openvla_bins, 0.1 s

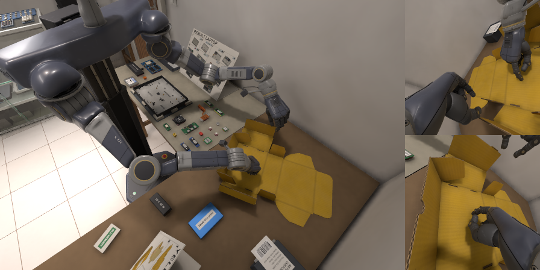R 190 167 873, -6 66 75, 84 -38 39, 0, tips 33 78 94, 29 110 121, 5 40 64, -10 37 59, -22 37 55. L 319 -36 843, 26 69 67, -27 -62 74, 14, tips 15 -25 124, 16 -64 125, 6 -43 74, -10 -40 66, -21 -39 59. Base. Camera 805, -2 -62 -78

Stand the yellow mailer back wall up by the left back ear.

128 128 128 128 128 128 0 128 128 128 128 128 128 128 128 128 128 128 128 128 128 128 133 133 125 128 135 128 0 127 130 129 127 125 129 128 128 129 128 128 128 128 128 128 128 128 128
